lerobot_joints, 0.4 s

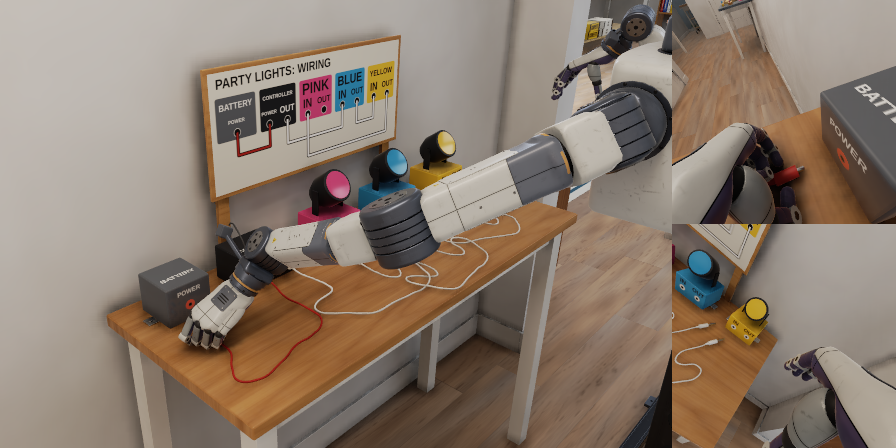R joints -10 60 48 130 72 -100 16, 376 -443 1110, 0 0 -100, 100 0 0, 96, tips 15 -12 123, 21 106 124, 4 106 125, -13 107 122, -28 104 102. L joints 56 53 -80 59 36 -57 128, 626 576 796, 38 -3 -93, 1 -100 3, 14, tips 17 -26 107, 18 -67 107, 6 -43 74, -10 -40 66, -21 -39 60. Torso joints 736. Base. Camera -232 1178 1519, 60 -68 -43, -75 -66 1
{"right_j1.pos": -9.7, "right_j2.pos": 59.7, "right_j3.pos": 47.5, "right_j4.pos": 130.0, "right_j5.pos": 72.3, "right_j6.pos": -100.4, "right_j7.pos": 16.0, "right_grip.pos": 100, "right_thumb_x.pos": 14.9, "right_thumb_y.pos": -12.0, "right_thumb_z.pos": 123.1, "right_index_x.pos": 21.1, "right_index_y.pos": 105.6, "right_index_z.pos": 124.2, "right_middle_x.pos": 3.9, "right_middle_y.pos": 106.3, "right_middle_z.pos": 125.3, "right_ring_x.pos": -12.6, "right_ring_y.pos": 106.7, "right_ring_z.pos": 121.6, "right_little_x.pos": -28.2, "right_little_y.pos": 104.4, "right_little_z.pos": 102.2, "left_j1.pos": 55.6, "left_j2.pos": 53.2, "left_j3.pos": -79.9, "left_j4.pos": 58.8, "left_j5.pos": 35.6, "left_j6.pos": -57.4, "left_j7.pos": 127.6, "left_grip.pos": 14, "left_thumb_x.pos": 16.9, "left_thumb_y.pos": -26.4, "left_thumb_z.pos": 106.6, "left_index_x.pos": 17.6, "left_index_y.pos": -67.2, "left_index_z.pos": 106.9, "left_middle_x.pos": 6.1, "left_middle_y.pos": -43.0, "left_middle_z.pos": 74.3, "left_ring_x.pos": -9.7, "left_ring_y.pos": -40.2, "left_ring_z.pos": 66.4, "left_little_x.pos": -21.4, "left_little_y.pos": -39.3, "left_little_z.pos": 59.9, "t1.pos": 736.0, "forward.pos": 0.0, "left.pos": 0.0, "turn_left.pos": 0.0}

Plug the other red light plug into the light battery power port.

{"right_j1.pos": -9.6, "right_j2.pos": 59.9, "right_j3.pos": 47.3, "right_j4.pos": 129.9, "right_j5.pos": 72.3, "right_j6.pos": -100.3, "right_j7.pos": 16.1, "right_grip.pos": 100, "right_thumb_x.pos": 14.9, "right_thumb_y.pos": -12.0, "right_thumb_z.pos": 123.1, "right_index_x.pos": 21.1, "right_index_y.pos": 105.6, "right_index_z.pos": 124.3, "right_middle_x.pos": 3.9, "right_middle_y.pos": 106.3, "right_middle_z.pos": 125.3, "right_ring_x.pos": -12.6, "right_ring_y.pos": 106.7, "right_ring_z.pos": 121.6, "right_little_x.pos": -28.2, "right_little_y.pos": 104.3, "right_little_z.pos": 102.2, "left_j1.pos": 55.5, "left_j2.pos": 52.9, "left_j3.pos": -80.0, "left_j4.pos": 58.3, "left_j5.pos": 35.8, "left_j6.pos": -57.1, "left_j7.pos": 127.4, "left_grip.pos": 7, "left_thumb_x.pos": 17.9, "left_thumb_y.pos": -31.4, "left_thumb_z.pos": 106.6, "left_index_x.pos": 17.7, "left_index_y.pos": -62.0, "left_index_z.pos": 108.2, "left_middle_x.pos": 6.1, "left_middle_y.pos": -43.0, "left_middle_z.pos": 74.5, "left_ring_x.pos": -9.8, "left_ring_y.pos": -40.2, "left_ring_z.pos": 66.5, "left_little_x.pos": -21.3, "left_little_y.pos": -39.3, "left_little_z.pos": 60.0, "t1.pos": 735.7, "forward.pos": 0.0, "left.pos": 0.0, "turn_left.pos": 0.0}
